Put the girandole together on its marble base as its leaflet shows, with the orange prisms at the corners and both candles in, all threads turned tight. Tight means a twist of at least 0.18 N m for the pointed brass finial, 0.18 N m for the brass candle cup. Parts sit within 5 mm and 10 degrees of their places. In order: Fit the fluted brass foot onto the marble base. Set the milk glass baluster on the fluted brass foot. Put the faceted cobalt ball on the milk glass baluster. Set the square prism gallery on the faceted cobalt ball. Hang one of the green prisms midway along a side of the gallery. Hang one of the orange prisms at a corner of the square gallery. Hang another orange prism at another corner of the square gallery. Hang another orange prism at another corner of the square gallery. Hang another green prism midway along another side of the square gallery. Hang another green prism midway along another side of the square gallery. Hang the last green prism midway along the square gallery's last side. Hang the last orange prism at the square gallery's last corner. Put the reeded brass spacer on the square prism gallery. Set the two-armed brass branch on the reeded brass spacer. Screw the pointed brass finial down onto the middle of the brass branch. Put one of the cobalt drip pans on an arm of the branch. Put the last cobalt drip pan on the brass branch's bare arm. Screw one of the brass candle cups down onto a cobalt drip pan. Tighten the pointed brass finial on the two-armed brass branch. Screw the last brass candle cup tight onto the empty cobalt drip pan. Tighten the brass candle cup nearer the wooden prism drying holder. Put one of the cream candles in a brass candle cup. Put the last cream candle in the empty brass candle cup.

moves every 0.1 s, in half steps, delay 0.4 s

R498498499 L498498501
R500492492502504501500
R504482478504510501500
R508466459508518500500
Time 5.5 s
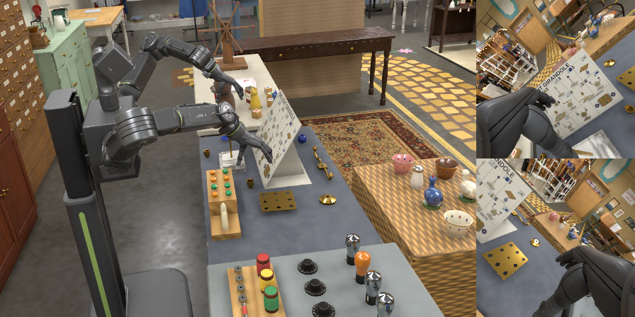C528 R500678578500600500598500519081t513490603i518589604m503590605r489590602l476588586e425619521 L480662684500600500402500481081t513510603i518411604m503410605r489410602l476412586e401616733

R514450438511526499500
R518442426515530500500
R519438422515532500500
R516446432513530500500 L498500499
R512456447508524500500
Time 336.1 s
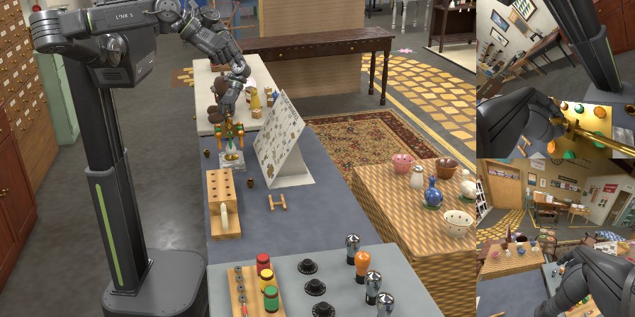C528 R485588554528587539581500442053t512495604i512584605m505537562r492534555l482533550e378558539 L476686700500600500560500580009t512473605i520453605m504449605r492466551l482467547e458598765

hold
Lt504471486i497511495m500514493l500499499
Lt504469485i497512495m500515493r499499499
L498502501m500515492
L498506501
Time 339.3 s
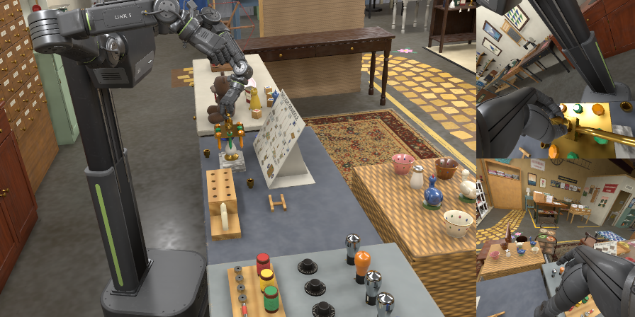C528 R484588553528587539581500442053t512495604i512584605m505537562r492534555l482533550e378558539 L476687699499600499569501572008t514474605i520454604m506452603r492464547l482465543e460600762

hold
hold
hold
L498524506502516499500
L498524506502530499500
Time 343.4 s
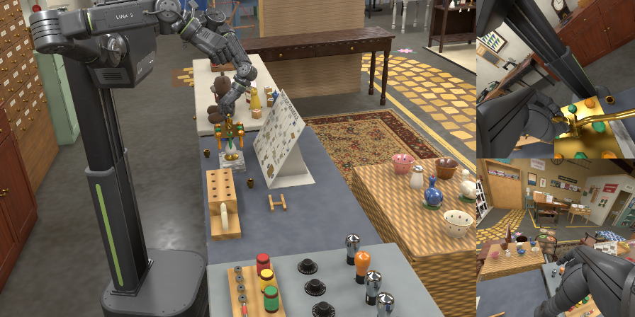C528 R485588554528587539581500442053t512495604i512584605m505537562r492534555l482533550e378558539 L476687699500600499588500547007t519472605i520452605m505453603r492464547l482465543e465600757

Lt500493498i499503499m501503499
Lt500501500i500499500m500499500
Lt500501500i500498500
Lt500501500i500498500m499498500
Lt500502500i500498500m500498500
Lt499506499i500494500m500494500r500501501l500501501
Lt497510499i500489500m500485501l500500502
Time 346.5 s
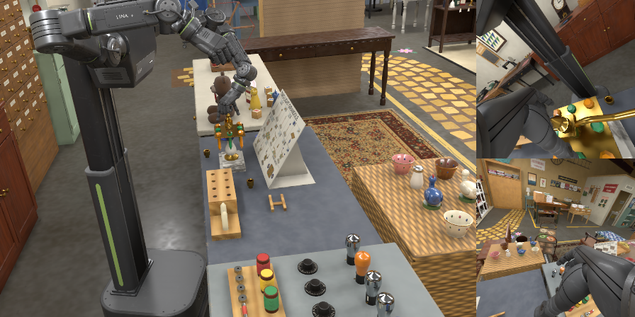C528 R485588554528587539581500442053t512495604i512584605m505537562r492534555l482533550e378558539 L476687700500600500588500547060t513510603i513413604m505463563r492466555l482467550e464599757

L504500501518418524500t500489500i500509500
L503502503515418525500t500496500i500503500e478510525
L503502503511418526500t500487499i501512499m500500498r500500499l501500499
L503502505509418528500t500499500i500504500m501500500r500500501l501500500
L505500506506418529500t500498500m500500501
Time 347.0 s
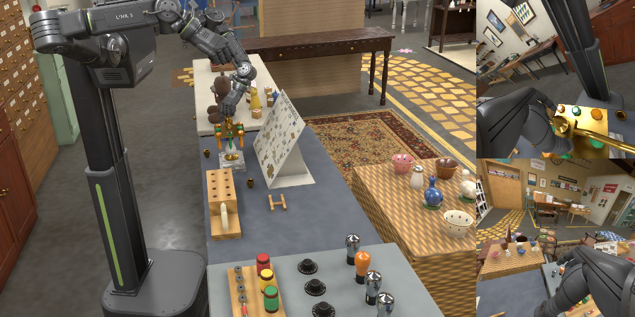C528 R485588554528587539581500442053t512495604i512584605m505537562r492534555l482533550e378558539 L476687699487599510561500580034t513493605i513429605m505463562r492466555l482467550e463599759

L502502507502418530500i499498500m500500501r500500501l500500501
L502502507497418530500
L502502507495418530500
L502502509491418529500
L499502510488418528500e441520543
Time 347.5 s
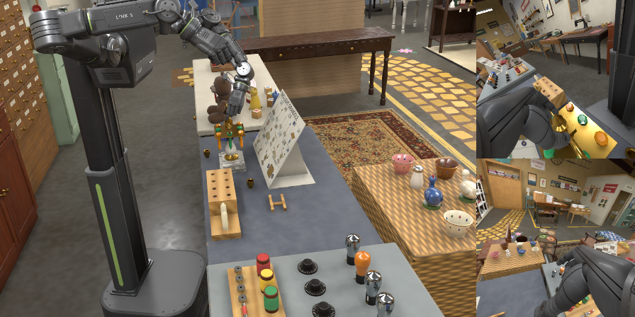C528 R485588554528587539581500442053t512495604i512584605m505537562r492534555l482533550e378558539 L477687700464593503508500600022t513485605i513437606m505464562r492466556l483467550e458601764

L499502510486418525500e432526545
L497502512482418524500e427530543
L497502512481418523500e421530541
L495504511482432518500e432526532
L495508509488456511500
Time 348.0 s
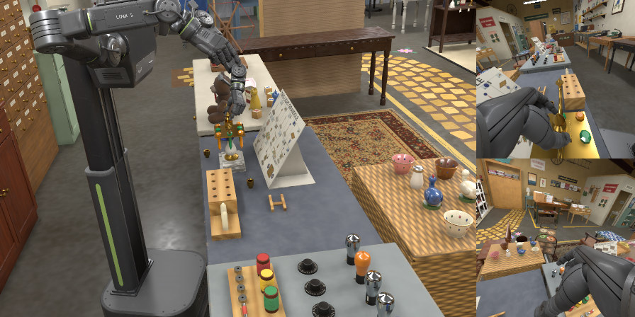C528 R485588554528587539581500442053t512495604i512584605m505537562r492534555l482533550e378558539 L477687700452585478458500591023t513485605i512437605m505463562r492466556l482467550e450603771

L496512505
L499514502
L500512500
hold
hold
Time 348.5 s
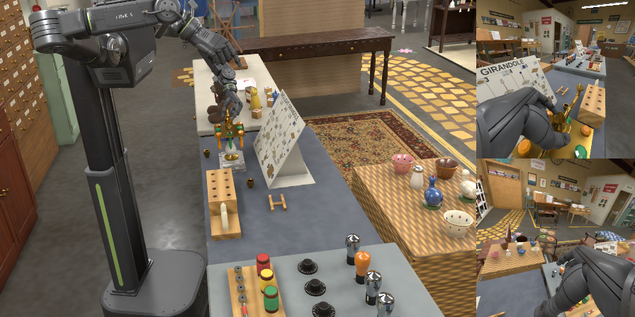C528 R485588554528587539581500442053t512495604i512584605m505537562r492534555l482533550e378558539 L476688701460574445419500559023t513485605i512437605m505463562r492466556l482467550e436609779

hold
hold
hold
hold
hold
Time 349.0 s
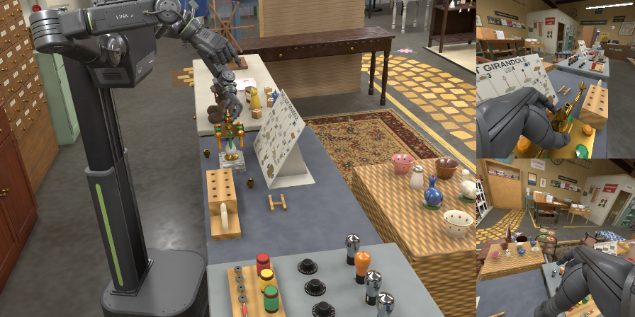C528 R485588554528587539581500442053t512495604i512584605m505537562r492534555l482533550e378558539 L477690701461573444418500557023t513485605i512437605m505463562r492466556l482467550e435610779

hold
L498500499
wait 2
L497500497t499494500i500505500e494508500
L497500495
hold
Lt500495500i500505500
Lt500495500
Lt501500500i500505500
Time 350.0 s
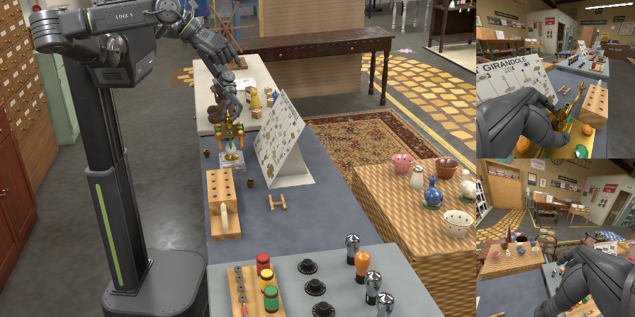C528 R485588554528587539581500442053t512495604i512584605m505537562r492534555l482533550e378558539 L477690700461573444418500557021t513484605i512438605m505463562r492466556l482467550e435611778

Lt500498499i500501499
Lt501486496i502512496m500500499r500500498l500500499
Lt503475491i504522491m500500497l500500498
Lt504468487i505528488r500500497
L498498501m500500497l501500498
Lm500500497r500500498l501500498
Lt503470487r500500498
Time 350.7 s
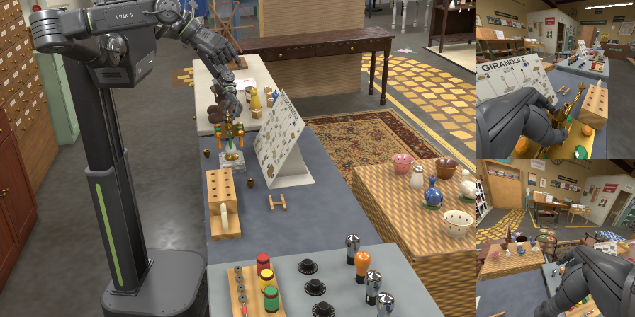C528 R485588554528587539581500442053t512495604i512584605m505537562r492534555l482533550e378558539 L477690700461573444418500557011t512478604i513445605m505463562r492466555l482467550e435612778

Li505527487m500500497r500500498l500500498
hold
L500498500500510500500m500500497r500500498l500500498
L502498501500520500500e509512492
L502500501500528500500
L502500501500532500500m500499499r500499498l500499499
L502498499500534500500
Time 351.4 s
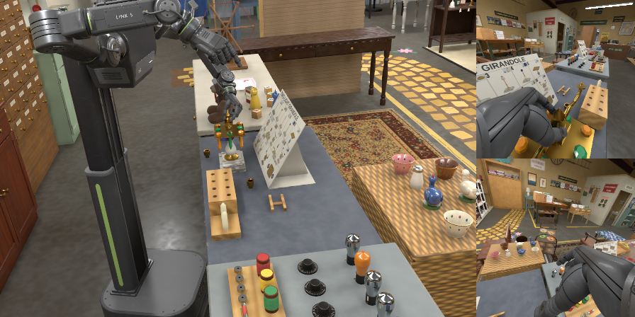C528 R485588554528587539581500442053t512495604i512584605m505537562r492534555l482533550e378558539 L476690700461573444418500557010t512477604i513445605m506463556r492466551l482467546e435612778

L501498498500532500500
L500498500500524500500
Lt500470487i505526488m500500499r499499499l500499499
hold
hold
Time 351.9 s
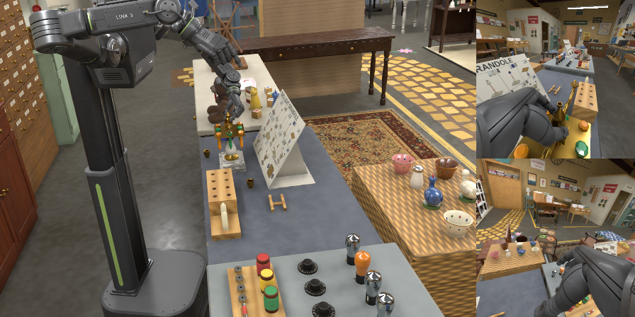C528 R485588554528587539581500442053t512495604i512584605m505537562r492534555l482533550e378558539 L477690700451573453430500572011t515477605i513446604m506463553r492465548l482466544e438614776

hold
hold
hold
hold
hold
L496496501t499469486
